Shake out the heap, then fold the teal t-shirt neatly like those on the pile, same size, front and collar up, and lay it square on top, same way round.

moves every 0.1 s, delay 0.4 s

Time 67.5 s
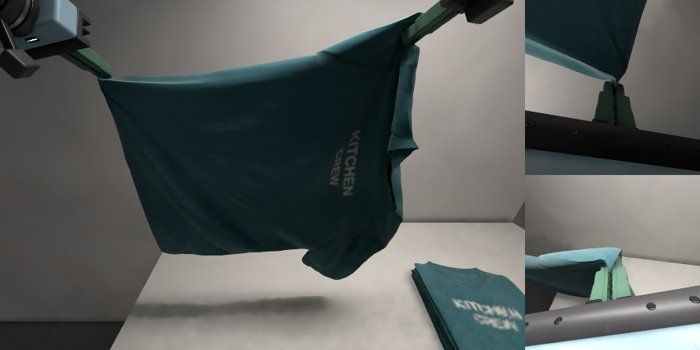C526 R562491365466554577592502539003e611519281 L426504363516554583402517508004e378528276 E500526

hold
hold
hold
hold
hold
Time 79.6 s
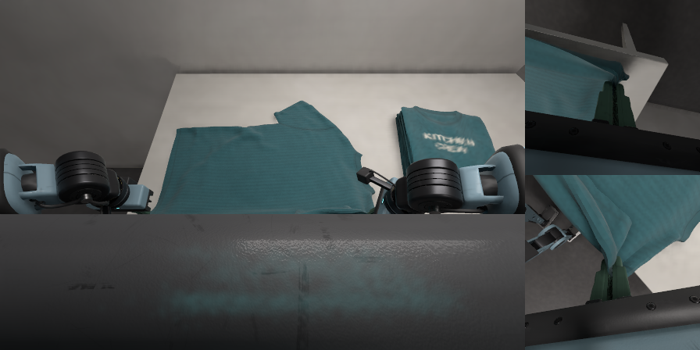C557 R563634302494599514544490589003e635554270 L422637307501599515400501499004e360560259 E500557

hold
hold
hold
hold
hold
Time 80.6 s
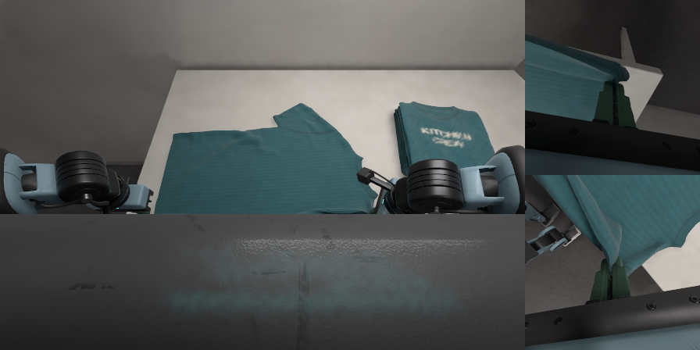C557 R563634302494599514544490589003e635554268 L422637306501599515400501499004e360559257 E500557

R500499501e505512502 L500499501e496510502
R500500500e503509502 L500500501e497508501
L500500500
hold
hold
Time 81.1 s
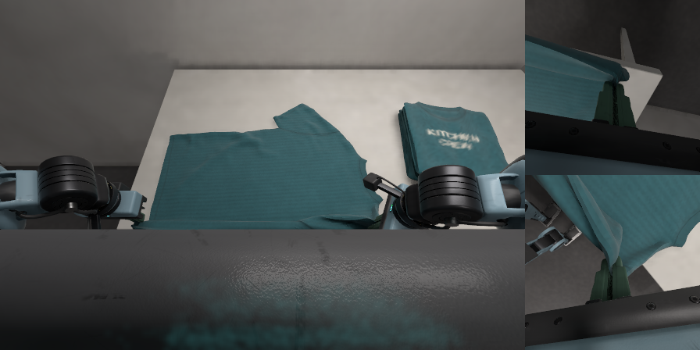C557 R563629295494599513544491589003e637554263 L422632300501599514400501499004e358558252 E500557

hold
R500501500
hold
R500505497499500500500 L500504498499500500500
R500512492498500499500 L500510494498500500500
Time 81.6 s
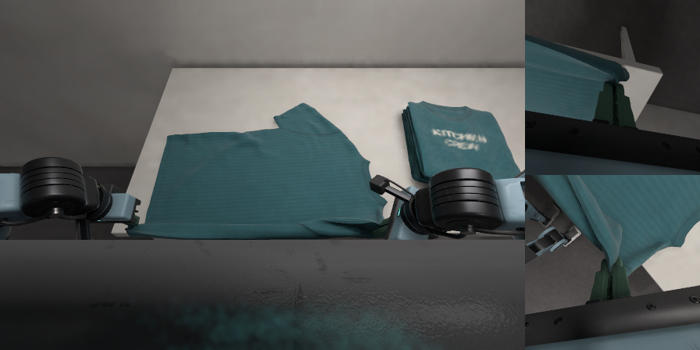C557 R563625291494599514544490589003e638552259 L422628296501599515400501499004e358556248 E500557

R500518488497500499500 L500514492497500500500
R500519487497500499500 L500514491497500501500
R500519487497500499500 L499515491497500501500
R500519486497500498500 L499515491497500500500
R499519486497500498500 L500515491497500500500
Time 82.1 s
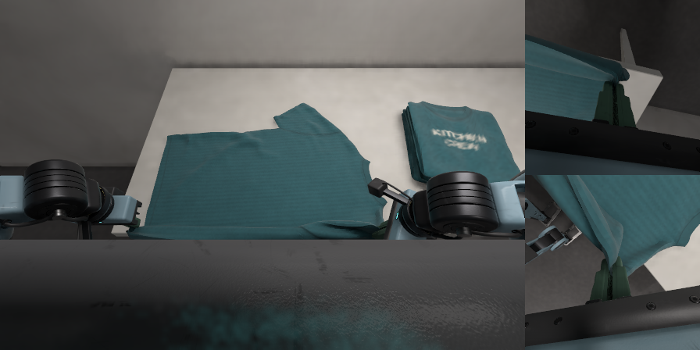C557 R563627290495599512544491589003e637553260 L422630295501599513400501499004e358557248 E500557

R499519487497500499500 L500514492497500500500
R500515490497500500540 L500512494497500500540
R500507495498500500540 L500506496498500500540
R500501499500500500540 L500501499500500500533
hold
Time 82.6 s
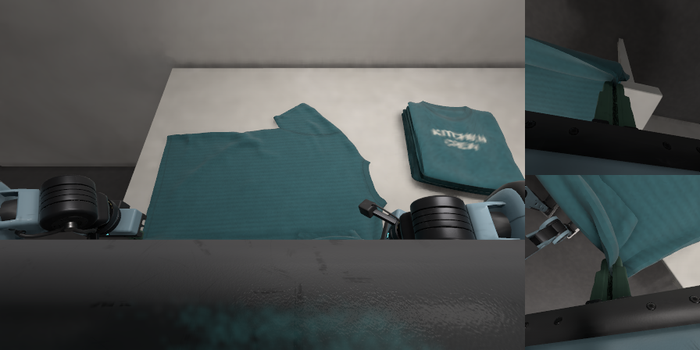C557 R563637284497600507544495590003e636558262 L422637290501600508400501499004e358560248 E500557

hold
hold
hold
hold
hold
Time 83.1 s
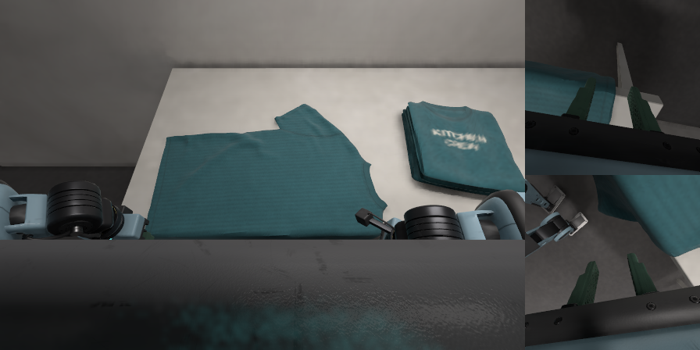C557 R563642280498600505544497590046e635560262 L422641289501600505400501499046e359561249 E500557

hold
hold
hold
R498492508499508500495 L500492505499505501495
R497483517499515500500 L500483510499509501500
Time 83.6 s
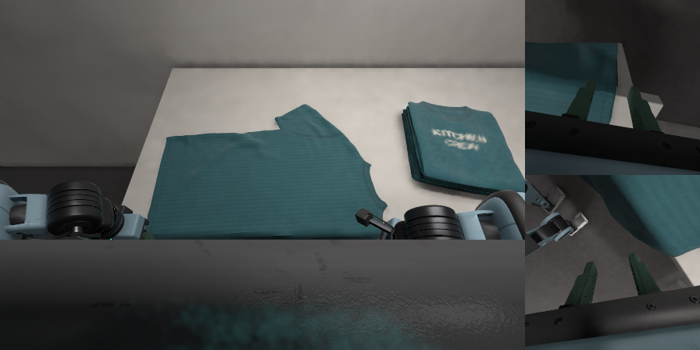C557 R563642280497600505544497590045e635560262 L422641288501600505400501499046e359561249 E500557

R496479522499518500500 L500479514500511501500
R496480521499519500500 L500480513500511501500
R495481520499519500500 L501481513499511500500
R495481520499518500500 L500481513499511500500
R496481521499518500500e495491512 L500481513500511501500
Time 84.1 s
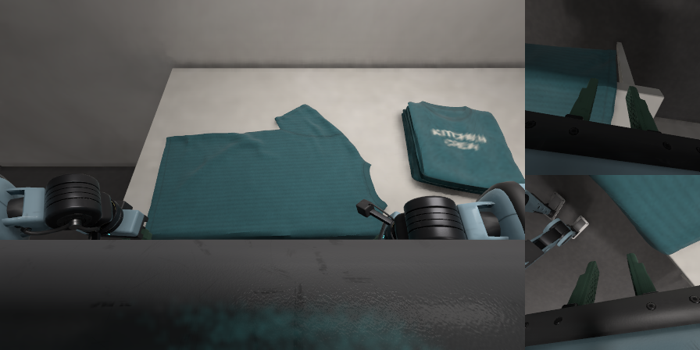C557 R562638284498600504554497584040e635558263 L422637291500600505400500505041e359560250 E500557

R496481520499519501500e495490511 L500481513500511501500
R496482520500519500500 L500482513500511500500
R496482521500518500500 L500482513500510500500e502491507
R495482521499518501500 L500483513500510501500
R495483520499518501500 L500483514500511501500
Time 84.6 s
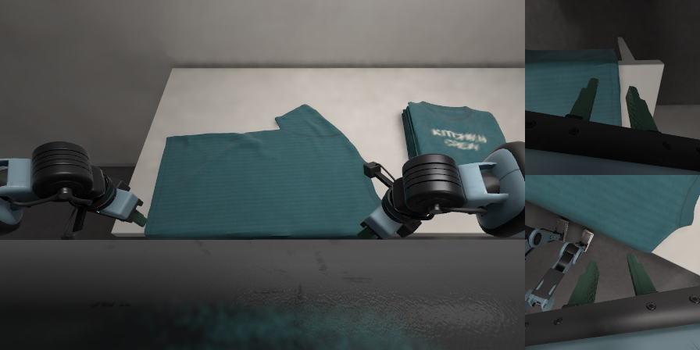C557 R560627295499600503580499561040e632555269 L422626297500600504403499526041e359557253 E500557

R496484520499519500500 L500484513499511500500
R496483521500519500500 L500483513499511500500
R496483521500518500500 L500483513500511500500
R496484520499518500500 L500484513500511500500
R496485520499518500500 L500484513500511501500
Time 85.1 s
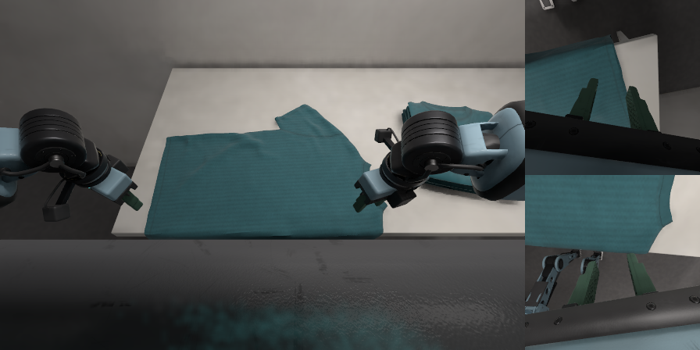C557 R557617306498600502596501530040e629551274 L422617305500600504411498545041e360553257 E500557

R495484521500519500500 L500485513500511501500
R495485521500519500500 L500485513500510500500
R496486520500518500500 L500486513499510500500
R496486520500518500500 L500486513499511501500
R496486520500519500500 L500486513500511501500
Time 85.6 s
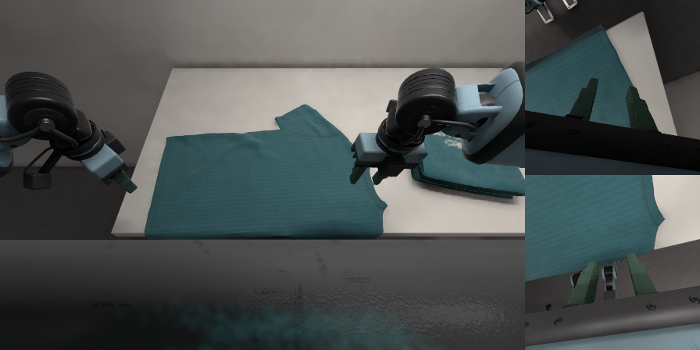C557 R555608316499600502600501495040e624549280 L422608312500600503422498563041e362551261 E500557

R496486521499518500500e490491510 L500487512500511500500
R496487521499518500500 L500487513500511500500
R495487520500519500500 L500487513500511500500
R495488520500519500500 L500488513500511500500
R496488520500518500500 L500489513500511500500
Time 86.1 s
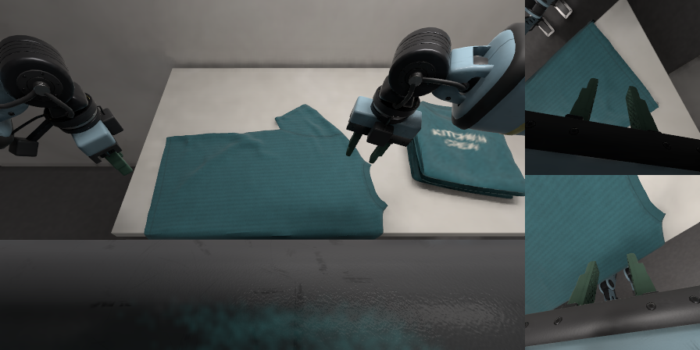C557 R552600327499600502592501460040e619546286 L422600318499600502436498577041e365549266 E500557

R496489520500518500500 L500489513500510500500
R496490521500518500500 L500490513500510500500
R496490521500518500500 L500490513500511501500
R496490520500519500500 L500490513500511501500
R495491520500519500500 L500491513500511500500
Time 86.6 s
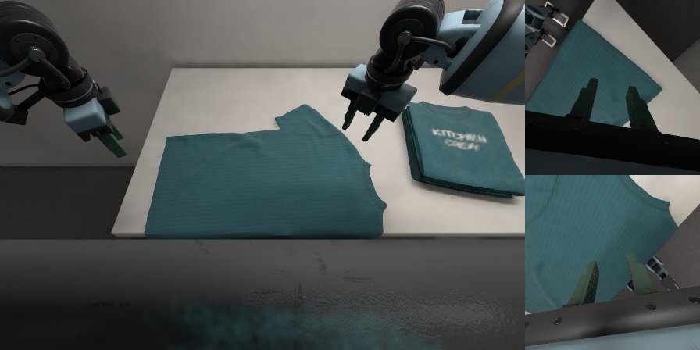C557 R550593338499600501573501431040e612542292 L422593326500600502454498589041e367547270 E500557

R496492520500518500500 L500492513500511500500
R496492520500518500500 L500493513499511500500
R496493521500518500500 L500493513499511500500e507493508
R495494521500518500500 L500494512500511500500
R496496520500519499500 L500496512500511500500
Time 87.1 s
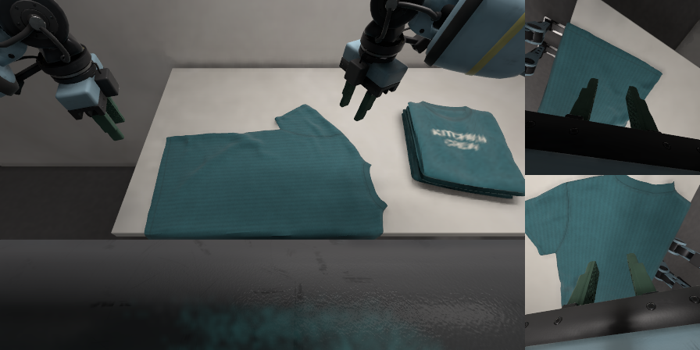C557 R547588349499600500544501410040e604540297 L422588333500600501473499596041e371545275 E500557

R496497518500518499500 L500498512500510500500
R498498512501511500500 L500498508
hold
hold
L501500499500501500500
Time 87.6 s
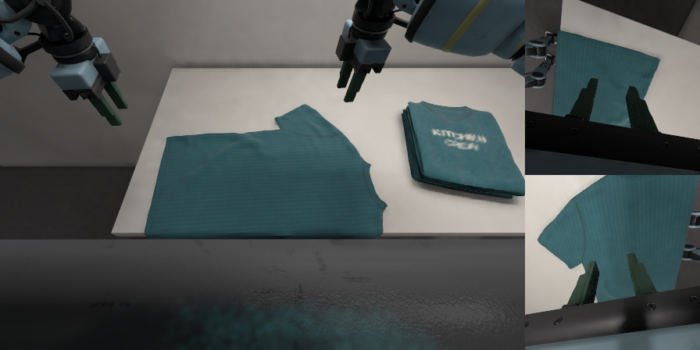C557 R545584360499600500511500401040e594538302 L422584339500600500494500600041e374543279 E500557

hold
hold
hold
L500500500
R500504500499500500500 L500503500
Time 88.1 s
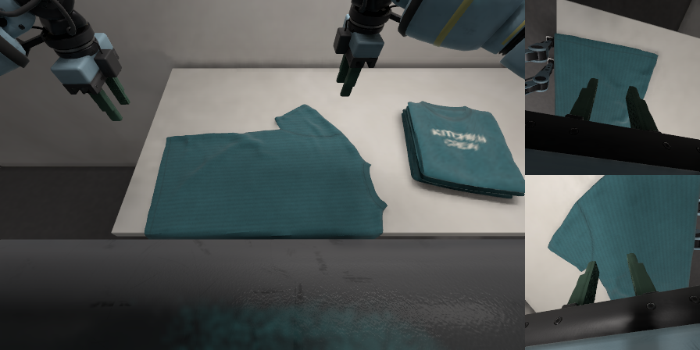C557 R544584363499600501501501400040e592538303 L422584341500600500499500600041e375543281 E500557

R500512500e501510504 L500511500499500500500e500515504
R499520500498500500500e504521507 L500520500e499528507
R500526500e506531509 L500526500499500501500e497536508
R500524501e507532507 L499524501e497535506
R500522500e506529506 L499522500500499500500e497532505
R500520499e505527505 L500521500e498530504
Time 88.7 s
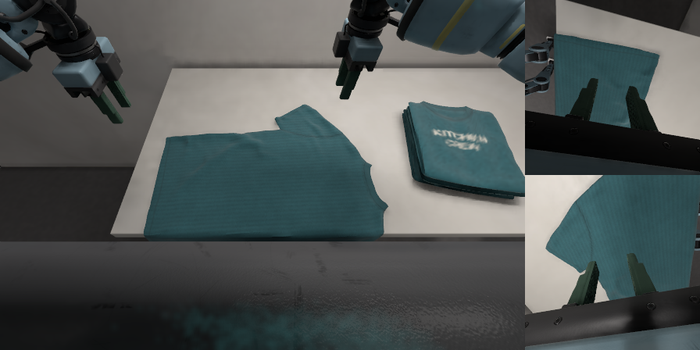C557 R544586362499600499501499400040e592537301 L422586340500600499499501600041e376543279 E500557

R500516500e504523505 L500517500500500500500e498526504
R500516501e504523505 L500517500e498526504
R500520500e504527504 L500519500e498529504
R500519500e503527504 L500519500e499529504
R500519500e503527503 L500520500501500500500e499528503
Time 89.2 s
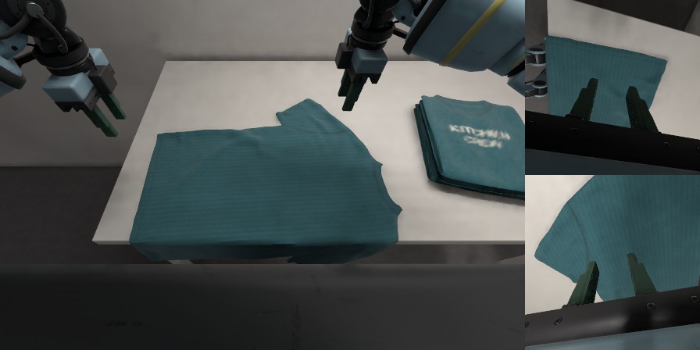C557 R544586353499600498501498400040e595541297 L422585331500600498498502600041e374549274 E500557

R500519500501500500500e502526503 L500520500e499527502
R500518500e502524503 L500518500e500525503
R500517500e501523503 L501517500e500525503
R500516500e501523503 L500516500e501525503
R500511500e500520503 L500512500501500500500e501522503
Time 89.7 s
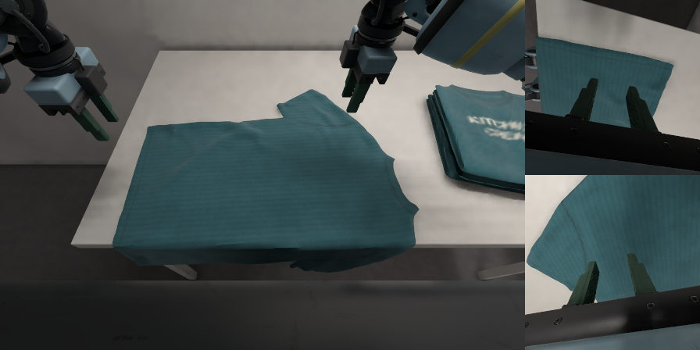C557 R544582347499600499501499400040e597541293 L422582326500600499499501600041e374549270 E500557

R500505500501500500500e500512502 Le501514502
hold
R500499500
hold
hold
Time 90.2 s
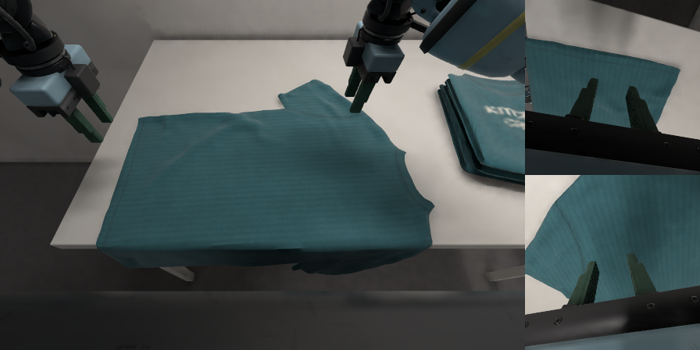C557 R544579344499600499501499400040e598542291 L422579322500600500499500600041e374552268 E500557

hold
B507500500
B521500500
B537500499
L500503505 B548501499
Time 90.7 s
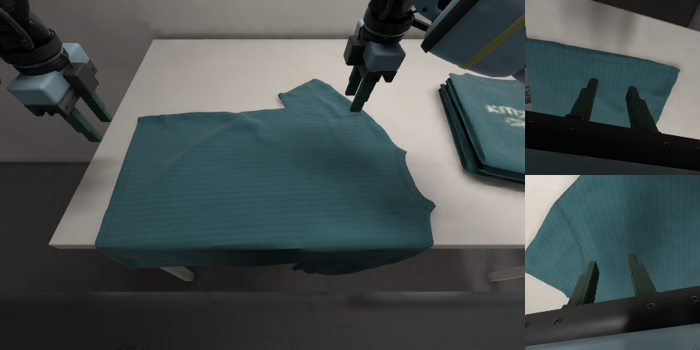C557 R544578344499600500501500400040e598543291 L422578322500600501499499600041e374553269 E500557

B550501499
B543501500
B530500500
B514500500
hold
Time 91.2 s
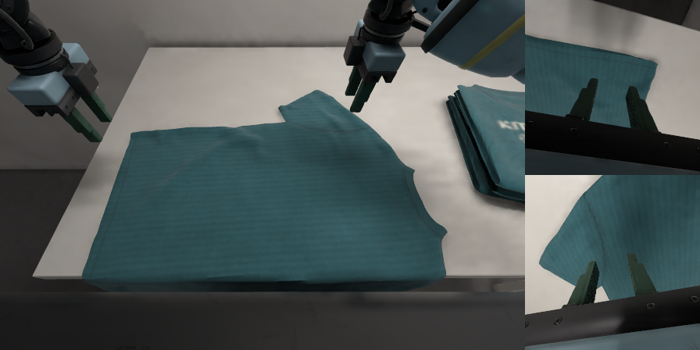C557 R544578344499600501501501400040e598543292 L422578322500600501499499600041e374553269 E500557

hold
hold
hold
hold
hold
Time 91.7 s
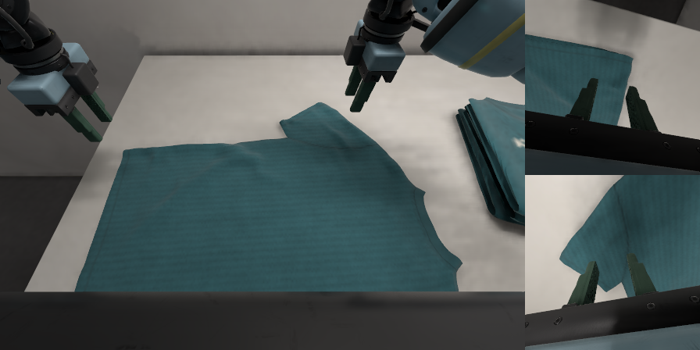C557 R544579344499600500501500400040e598543292 L422578322500600500499500600041e374553269 E500557

hold
R500508513 L499508503e499498499
R499517527 L498517507e497495498
R498522532 L497521509e497495498
R499521531 L497521509e499498499
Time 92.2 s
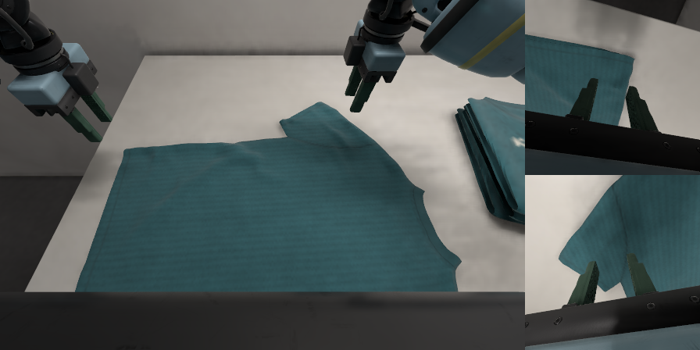C557 R544579344499600500501500400040e598543292 L422578322500600500499500600041e374553269 E500557

R499520531501500499500 L498519509e500500500
R499520531 L498520508e501505500
R499520529 L498520507
R499518525 L498519506
R499518517 L499517505
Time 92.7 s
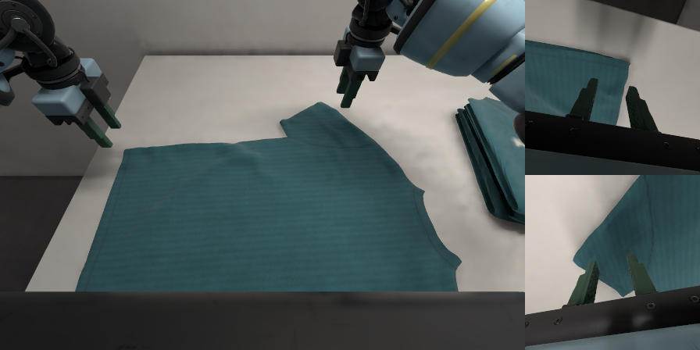C557 R544586356499600499501500400040e590545295 L421586326500600500499500600041e373551268 E500557

R499516511 L499515503
R500515506 L500514501
R500514502 L500514500
R500514500 L500514499
R500513500 L500513500
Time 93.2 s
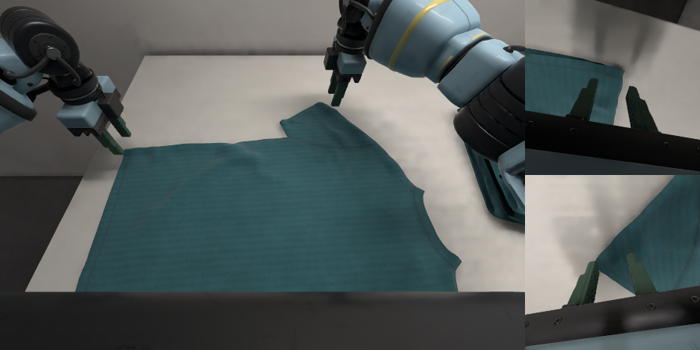C557 R543598370500600500501500400040e573546299 L420597330500600500499500600041e374555268 E500557

R500508500 L500508500
L500503500
hold
hold
R500501500
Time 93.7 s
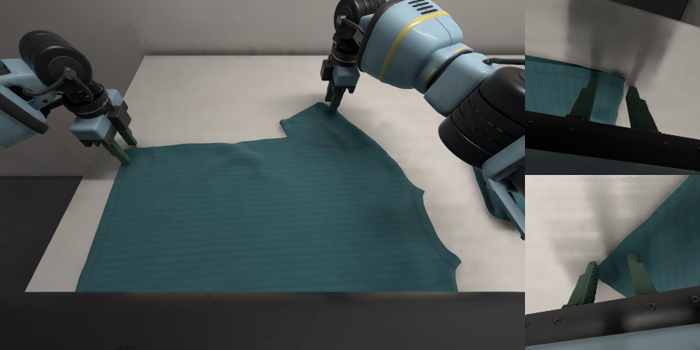C557 R543605371500600500501500400040e570549299 L420605330500600500499500600041e374558267 E500557

R500502500 L500502500
R500503500 L500503500
R500503500 L500503500
R500503500500500500493 L500502500500500500493
hold
R500501500500500500493
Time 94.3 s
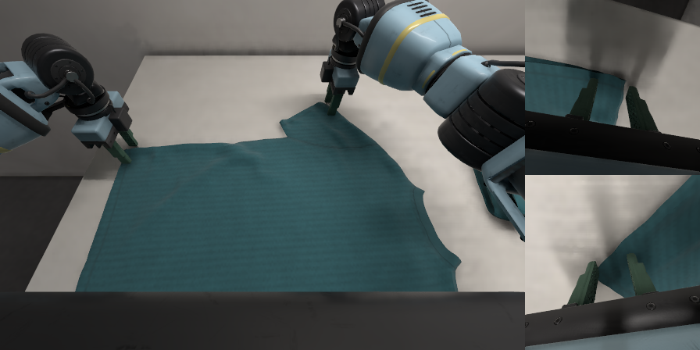C557 R543605371500600500501500400040e571550299 L420606330500600500499500600041e374558267 E500557

R500501500 L500501500
R500502500500500500490 L500502500500500500490
R500503500500500500490 L500503500500500500490
R500504500 L500503500
R500504500 L500503500
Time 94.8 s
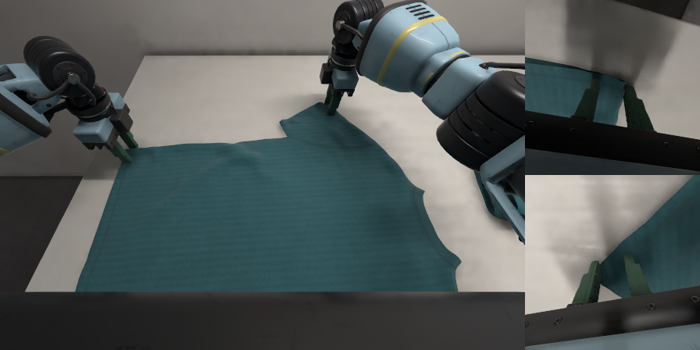C557 R543606371500600500501500400033e570550299 L420606330500600500499500600034e374558267 E500557

R500504500500500500493 L500503500499500500492
L500503500
L500503500
hold
R500504501500500500492 L500503501500500500492
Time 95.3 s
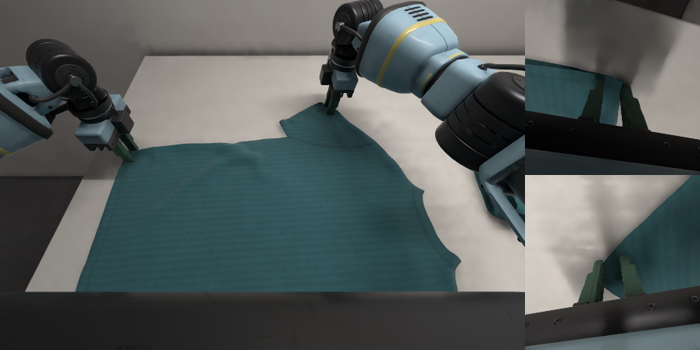C557 R543607371500600500501500400021e570551299 L420607330500600501498499600024e374559267 E500557

hold
R500504501500500500503
R500503501
R500503501500500500495 L500504500500500500495
R500504500500500500495 L500503500
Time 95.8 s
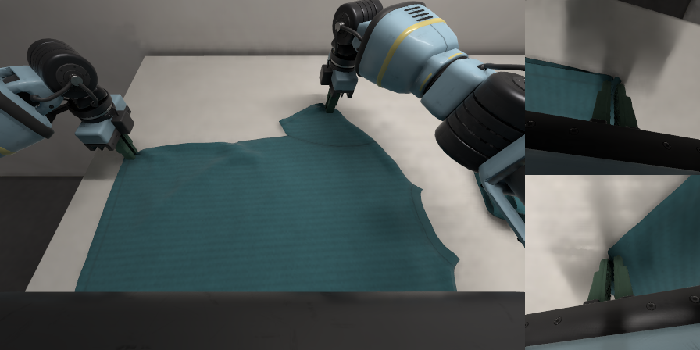C557 R543607371500600500501500400007e570551299 L420607330500600500499500600007e374559268 E500557

hold
R500503501
hold
R500504501
hold
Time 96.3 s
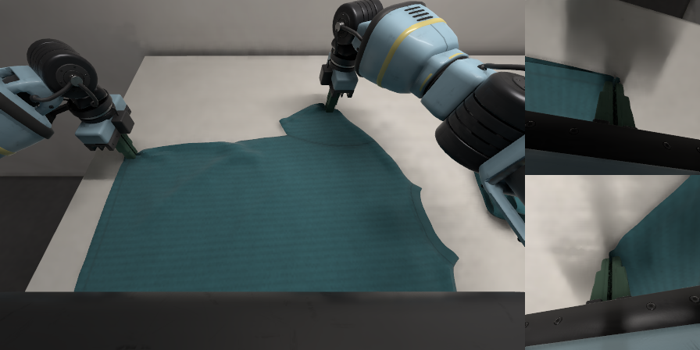C557 R543607371500600500502500400002e570551299 L420607330500600500499500600003e374559268 E500557

hold
R500503501 L499504500
hold
hold
R500504501
L500503500
hold
hold
R500503500 L499504500
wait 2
R500504501
L500503500
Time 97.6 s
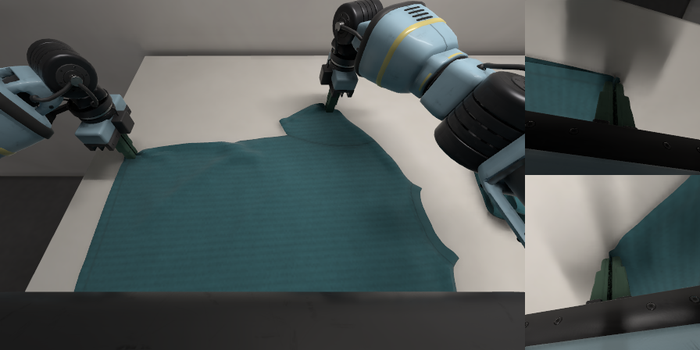C557 R543607371500600500502500400002e570551299 L420607330500600500499500600003e374559268 E500557

hold
hold
L499504500
R500503501
hold
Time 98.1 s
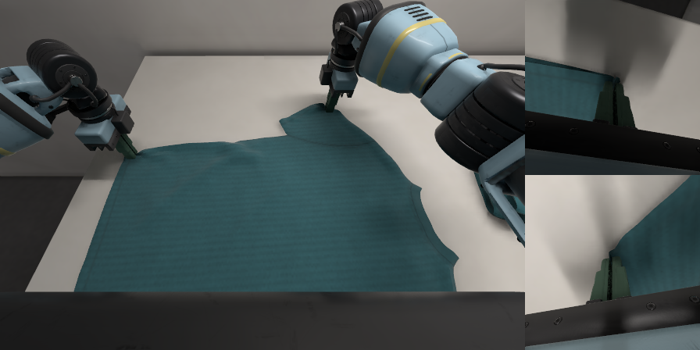C557 R543607371500600500502500400002e570551299 L420607330500600500499500600003e374559268 E500557

hold
L499503500
R500504501
hold
L500504500
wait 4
R500503500 L499503500
hold
R500504501
hold
hold
L500504501
hold
